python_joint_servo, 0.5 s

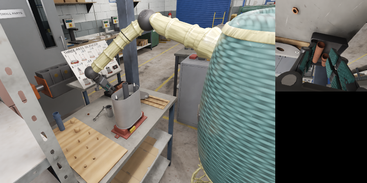R joints 111 32 33 81 -86 -78 -30, 829 -461 93, -13 -57 -81, 94 -32 7, 38. Torso joints 748. Base. Camera 240 414 627, 32 -81 -49, -94 -33 -7
arm.servo_j([1.931, 0.566, 0.577, 1.406, -1.496, -1.360, -0.525])
arm.gripper.move(0.038)
torso.move(0.748)
base.move(0.000, 0.000, 0.000)

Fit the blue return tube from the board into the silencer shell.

arm.servo_j([1.959, 0.499, 0.736, 1.370, -1.335, -1.386, -0.563])
